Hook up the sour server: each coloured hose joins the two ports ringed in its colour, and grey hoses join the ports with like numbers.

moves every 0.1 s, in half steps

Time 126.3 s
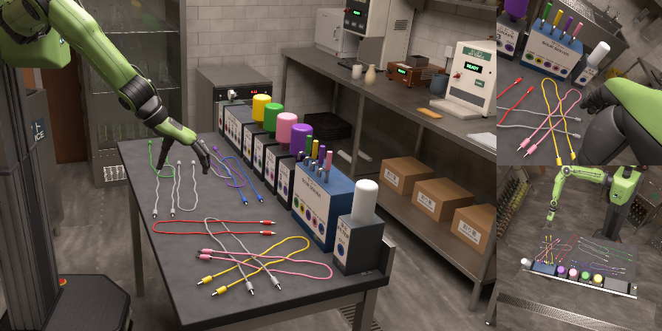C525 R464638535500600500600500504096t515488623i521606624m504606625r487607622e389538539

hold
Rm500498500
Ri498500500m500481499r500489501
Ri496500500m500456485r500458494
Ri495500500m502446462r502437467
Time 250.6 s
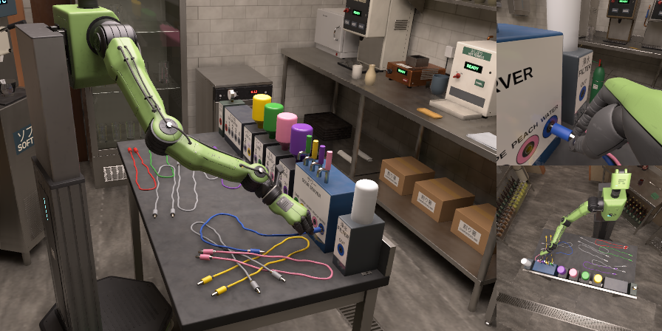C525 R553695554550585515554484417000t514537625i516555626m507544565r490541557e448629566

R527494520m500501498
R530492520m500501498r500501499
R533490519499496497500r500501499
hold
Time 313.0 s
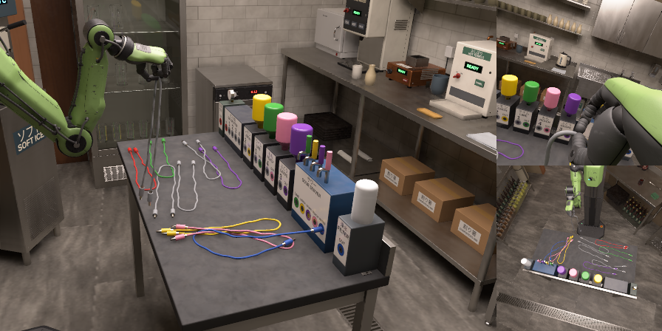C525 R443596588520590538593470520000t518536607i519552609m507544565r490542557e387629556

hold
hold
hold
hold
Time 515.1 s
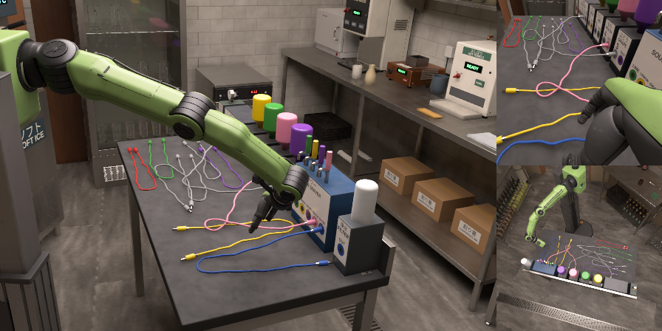C525 R513679536455589497518512598027t515518625i515577626m506543574r490540566e474596514

R533498548485534504500t500501499i500496499
R531498544488534504500t500506499i501492499m500500497r500501498
R529498543491536503500t500499500i500499500m500500501r500500501
R526498541494536506500t500503500i500496500m500501500r499500500
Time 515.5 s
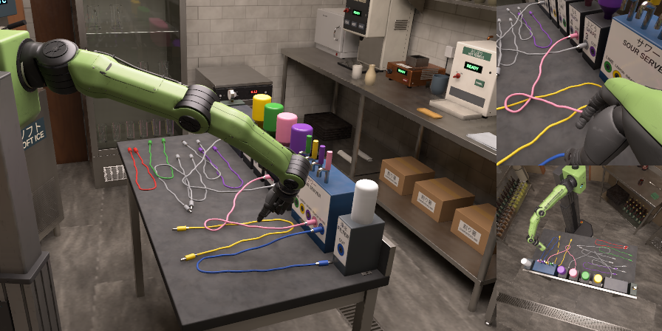C525 R520679546451587501542523588017t515524624i516569625m506543573r490540565e476593518

R523500537498536506500t500501500i500501500m500500502r500500501
R518504534503536507500t500503500i500497500m500501500
R516510530507536507500t500499500i500501500m500500501
R520524532504536498500t500503499i500496499m500500499
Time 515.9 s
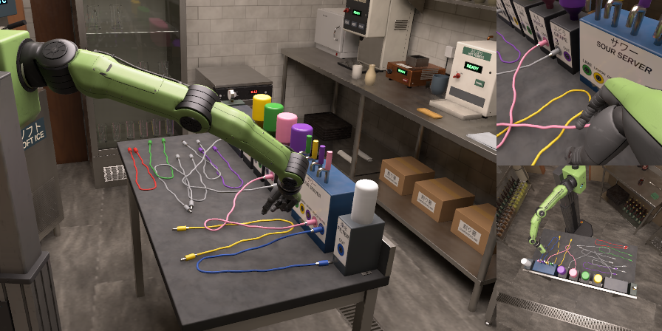C525 R524679555449584516563524573016t515525624i516568625m506544574r490540566e476594519

R523538537499534487500t500499500i500501500m500500501
R525540538495530482500
R523536534493528481500m500500501
R521532530493526478500
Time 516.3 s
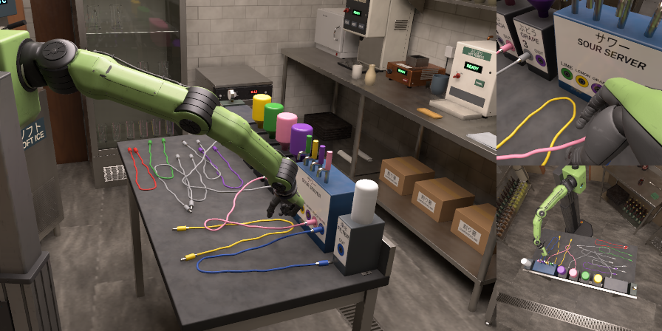C525 R530688563463590524581518555017t515524624i516569625m506544575r490540566e475595519

R517528525491526477500
R514522522491524477500i499500500
R511518519492524476500
R506514516492524476500
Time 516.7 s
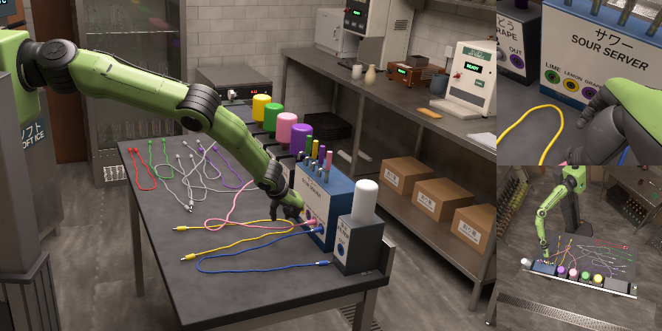C525 R533693567481595524591508540017t515524624i515569625m506544575r490540566e476593521

R504508512492522476500
R501500510494522477500
R496494507495522475500
R491490503496522473500
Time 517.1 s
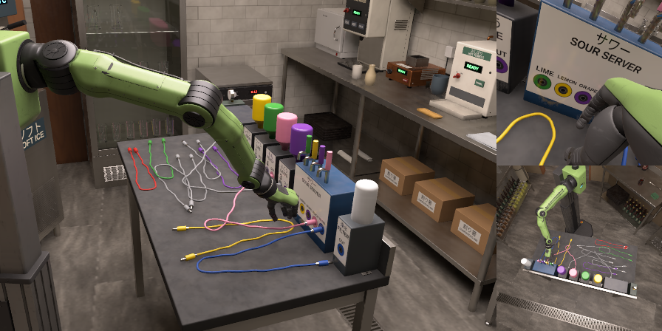C525 R535694570505598520597491522017t515524624i515569625m506544575r490540566e477591523

R488484499496520473500e501494503
R485476497498522474500
R481472497502522475500
R478470497505524474500
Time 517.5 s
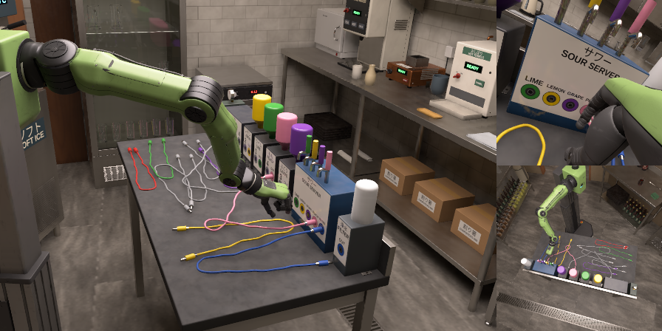C525 R532689570527595516596472506017t515524624i515569625m506544575r490540566e477589525

R479466496509526475500
R484470499517524482500
R489476505523522491500
R499488509524516499500
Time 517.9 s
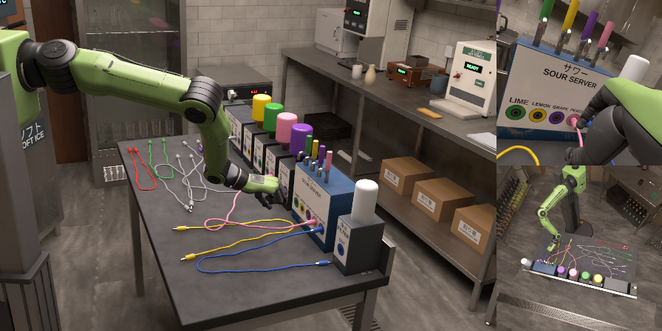C525 R529683570542588521590460485017t515524624i515569625m506544575r490540566e477590524

R507498512521510504500
R507502507514504504500
R502502501
hold
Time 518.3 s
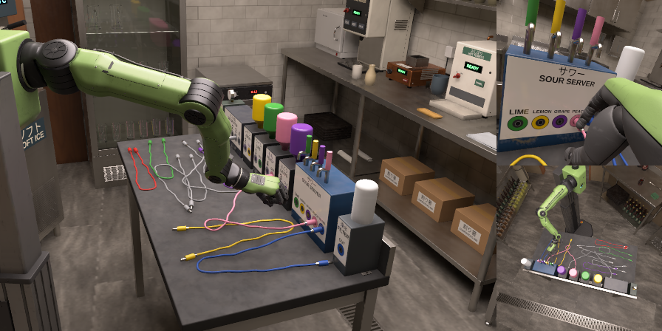C525 R530683572541586528590464477017t515524624i515569625m506544575r490540566e477591524

hold
B503500497
B511500486
B523499471
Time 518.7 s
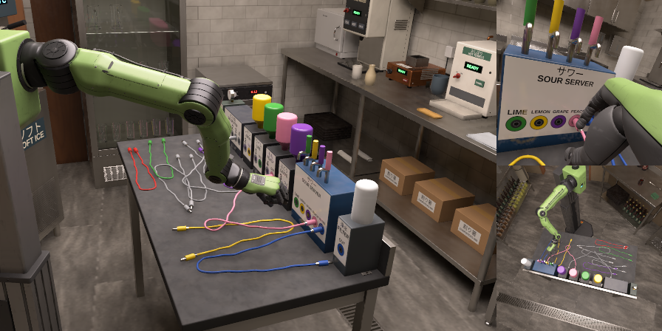C525 R531682571542586528590464475017t515524624i515569625m506544575r490540566e477591524

R501502503 B535499456
R501502503 B545498446
B552497436
R502502501 B557496430
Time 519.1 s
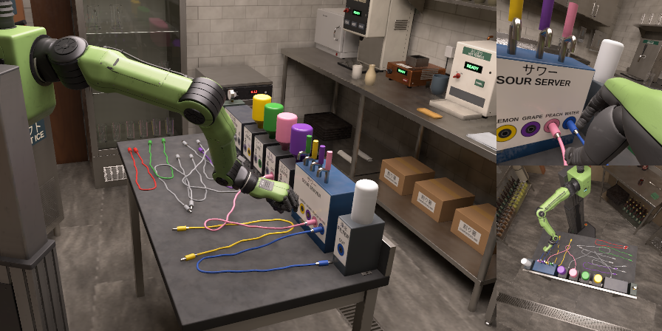C525 R538682560546587520585464461017t515524624i515569625m506544575r490540566e478590522

B559496429
R501502498 B558496430
B555497434
B549497442
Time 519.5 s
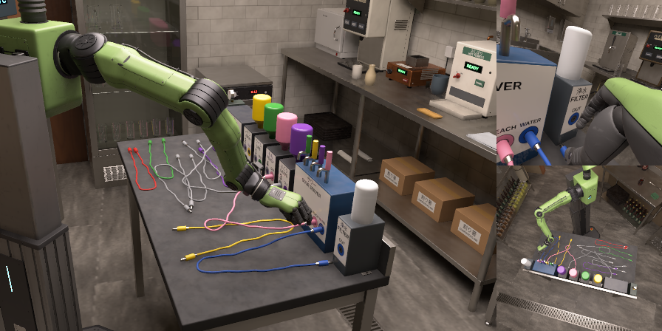C525 R546683544549587510575464444017t515524624i515569625m506544575r490540566e480590520

B541498451
B531498463
R498498499 B518499478
hold
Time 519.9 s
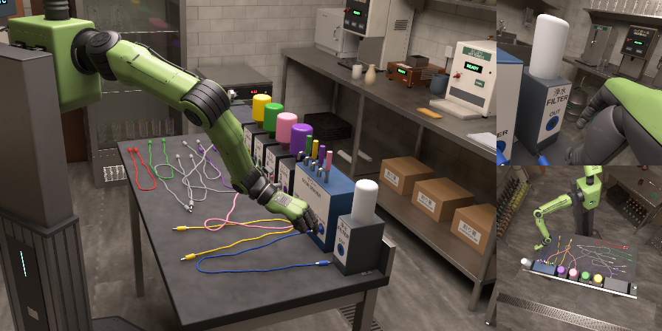C525 R550683535550587504568464436017t515524624i515569625m506544575r490540566e480590519

R497496501
R497498501500500500500
hold
hold
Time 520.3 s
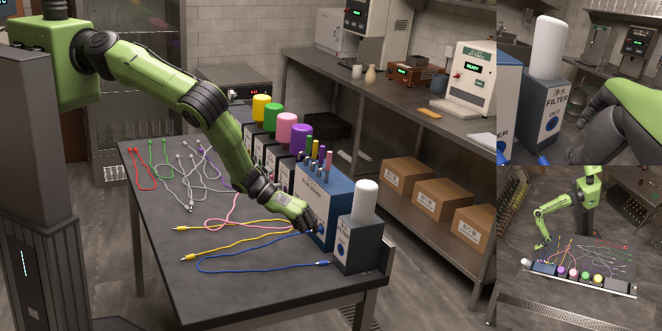C525 R549683535550587505568464436017t515524624i515569625m506544575r490540566e480591518

hold
hold
hold
R503498495503506495500
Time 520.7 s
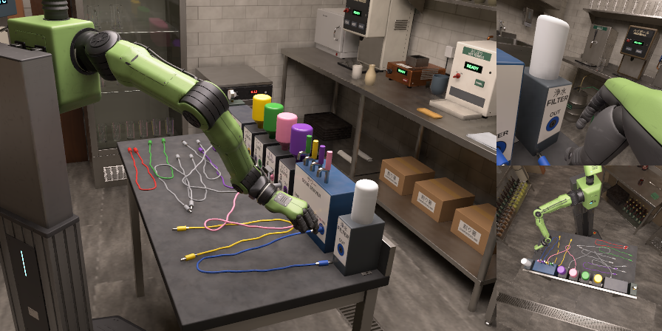C525 R549683535550587504568464436017t515524624i515569625m506544575r490540566e480591518

R508496491508514491500
R511496488511520488500
R512498486513524487500
R507502486515528488500
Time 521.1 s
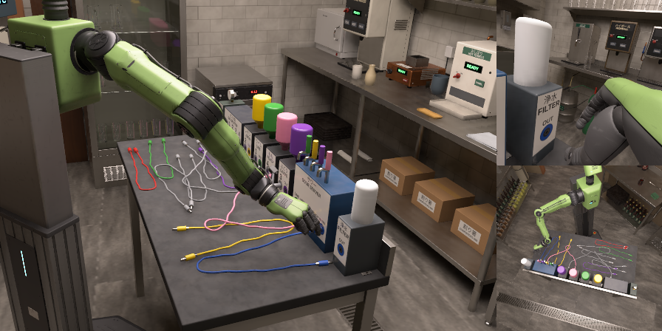C525 R552682532557582503555465424017t515524624i515569625m506544575r490540566e476598516

R503506488515528488500
R500512493517528489500
R497518498517528492500
R492528502518530495500
